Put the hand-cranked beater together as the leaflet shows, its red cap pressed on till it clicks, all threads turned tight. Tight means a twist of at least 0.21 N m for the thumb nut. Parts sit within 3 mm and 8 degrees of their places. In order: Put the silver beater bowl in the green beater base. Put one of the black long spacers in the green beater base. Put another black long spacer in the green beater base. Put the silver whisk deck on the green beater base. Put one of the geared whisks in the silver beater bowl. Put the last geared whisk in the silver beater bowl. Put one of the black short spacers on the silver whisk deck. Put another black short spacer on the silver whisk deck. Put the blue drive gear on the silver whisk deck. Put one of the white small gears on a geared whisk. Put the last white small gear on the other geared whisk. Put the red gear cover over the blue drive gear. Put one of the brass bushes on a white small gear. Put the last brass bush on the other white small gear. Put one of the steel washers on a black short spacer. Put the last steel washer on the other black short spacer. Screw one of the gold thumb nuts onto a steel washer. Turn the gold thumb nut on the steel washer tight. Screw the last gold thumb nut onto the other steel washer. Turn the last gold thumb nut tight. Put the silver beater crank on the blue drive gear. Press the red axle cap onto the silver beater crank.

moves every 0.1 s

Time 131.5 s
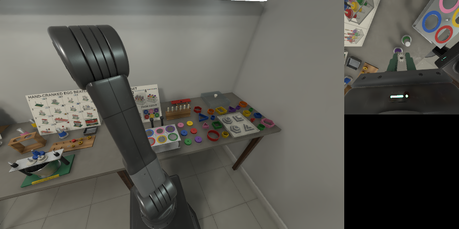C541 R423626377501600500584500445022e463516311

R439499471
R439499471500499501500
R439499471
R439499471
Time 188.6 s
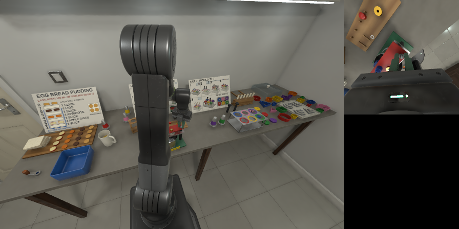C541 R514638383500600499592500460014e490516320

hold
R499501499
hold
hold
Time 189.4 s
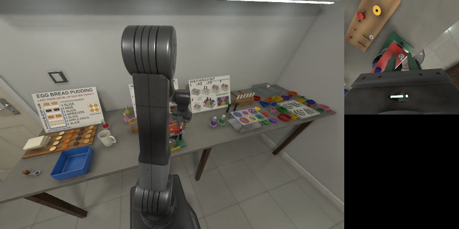C541 R514639382500600499592500460030e490516321

R499499500
R499493500
R499485500500498500496
R496474502500493500500
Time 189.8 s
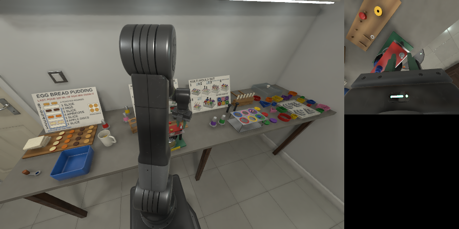C541 R514636383500600500592500461030e490515318

R491468506499486500500
R484475513499475500500
R479488518499466501500
R477498520498462501500
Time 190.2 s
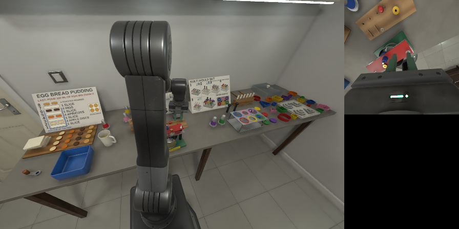C541 R508626388500600498600500495026e487514316

R477504520498461500500
R477509520498461499500
R477514520499462499500
R477523519499463500500
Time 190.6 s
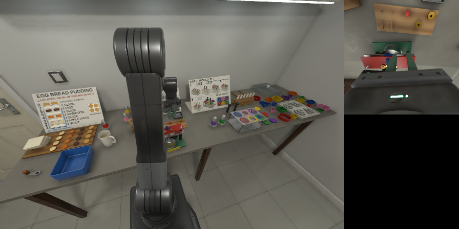C541 R499629396502600496589500545026e483517325

R479532518499464500500
R483539515499471499500
R488542511500479499500
R492543506501486500500
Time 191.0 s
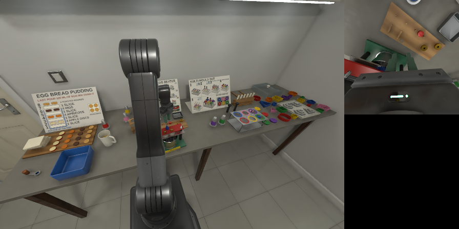C541 R490646403506600496555500583026e479524339

R495540503501492500500
R498530501
R500519499500499500500
R500509498
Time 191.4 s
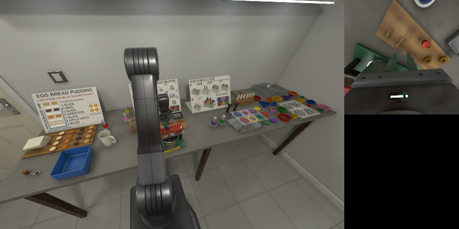C541 R488659404506600496549500587026e477530348

R500502499
hold
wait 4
R501499498
hold
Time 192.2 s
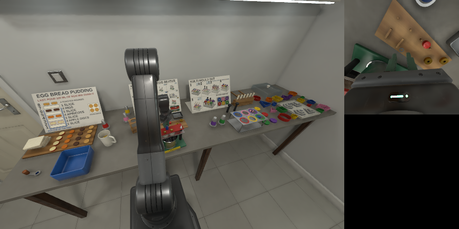C541 R488661405506600496549500587026e477531349

R500499499
hold
hold
R500507499
R501515498
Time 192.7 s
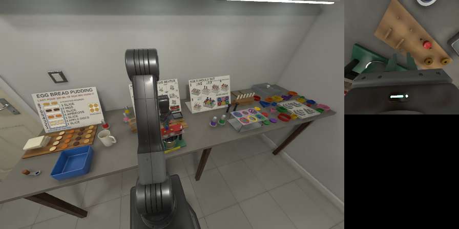C541 R489663404506600496549500587026e477531349

R501519498
R501517498
R500512499
R500507499
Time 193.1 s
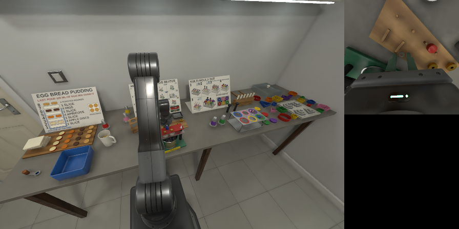C541 R489670404506600496549500587026e476535354

hold
hold
hold
R500499499500500500484
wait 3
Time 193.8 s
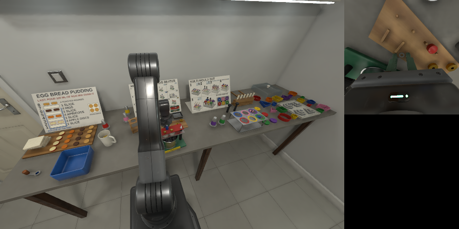C541 R489670404506600496549500587014e476535354

hold
hold
R500499499500500500496
R500499499500500500505
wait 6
R500493499
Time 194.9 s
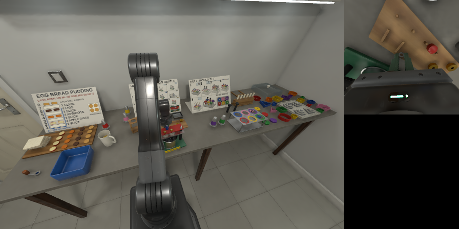C541 R489670404506600496549500587014e476535354

R500485499
R500472498
R499461497
R498454494
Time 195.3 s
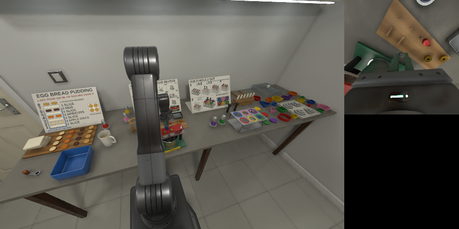C541 R489656403506600497549500587014e477529346

R496453489
R493454482
R490458475
R488465468
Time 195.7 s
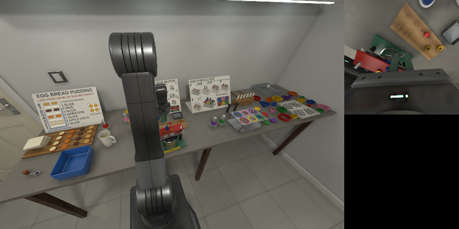C541 R486637395506600497549500587014e478519329

R486472461
R484481456
R483488454
R483495456
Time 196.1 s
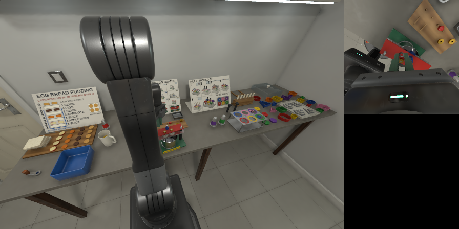C541 R479629376506600497549500587014e479513309

R484499460
R489502471
R494503483
R497502493
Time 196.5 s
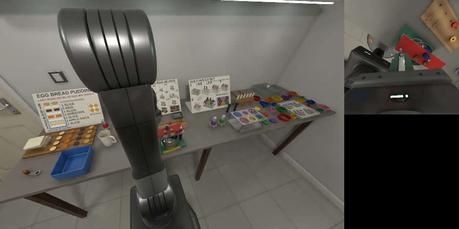C541 R475630366506600497549500587014e481511299

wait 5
R500500500
hold
R500500500
hold
hold
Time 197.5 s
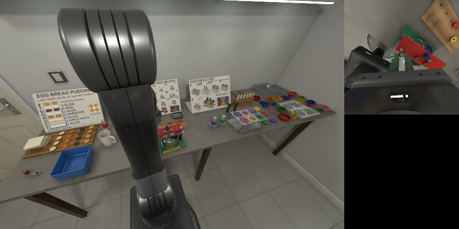C541 R475630365506600496549500587014e481511299

R500504500
R500509500
R499510499
R499509499
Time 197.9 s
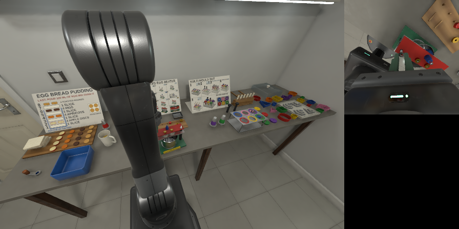C541 R475633365506600496549500587014e480511301

R500506499
hold
hold
hold
R500503500
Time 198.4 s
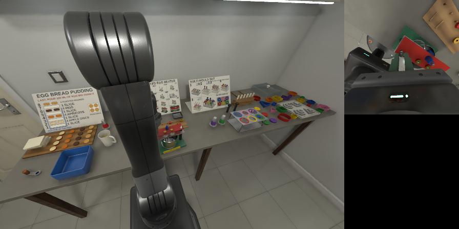C541 R475635365506600496549500587014e479512302

R500507500
R500509500
R500508500
R500505499
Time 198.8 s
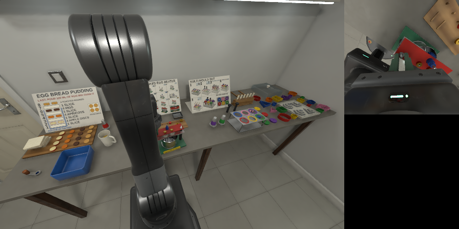C541 R475639365506600496549500587014e478512305

R500502499
hold
hold
hold
R500500500500500500516
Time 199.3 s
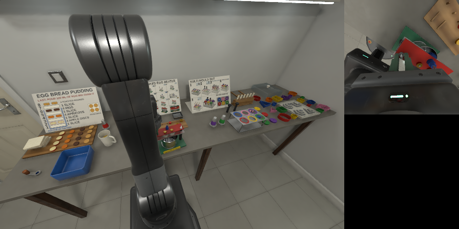C541 R474639365506600496549500587014e478512306

hold
hold
hold
R500496499
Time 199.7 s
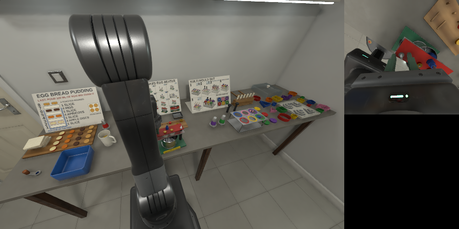C541 R474639365506600496549500587030e478512306

R500490499
R503480503500500500511
R507470510
R514471520501500501500
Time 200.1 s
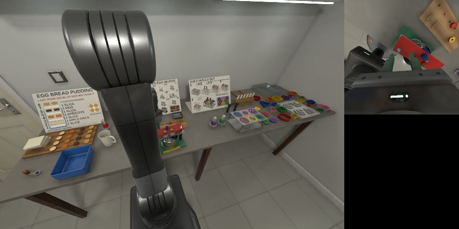C541 R476629369506600497549500587041e481511301

R522481532
R527491540500500501500
R529498543501500501500
R529502542501500501500
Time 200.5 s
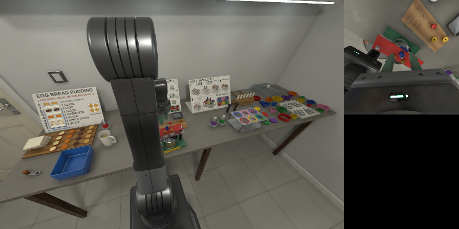C541 R488626386504600497549500587041e481513310

R529504542501500501500
R528507542501500501500
R528511540502500501500
R526517538
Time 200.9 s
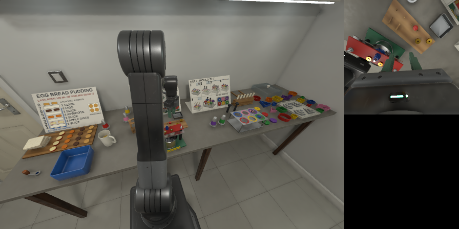C541 R500630404501600498549501587041e484518327

R525524536501500501500
R521531531501500501500
R517536524
R511539517
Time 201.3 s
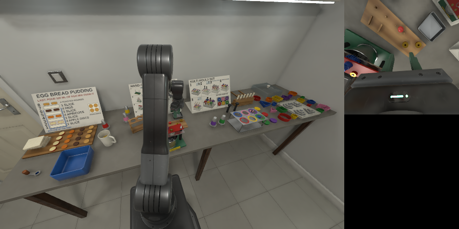C541 R508644417500600499548501588041e488528345

R507540510
R503534504501500500500
R501523501
R500512500
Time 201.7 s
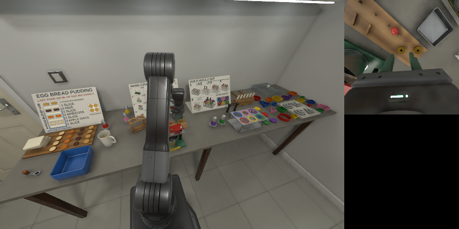C541 R510657419500600499548501587041e490535354

R499505499501500500500
hold
hold
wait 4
R499498498
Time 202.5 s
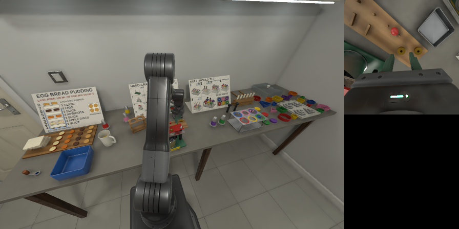C541 R510658419500600500548500587041e490535355

hold
hold
hold
R500505499
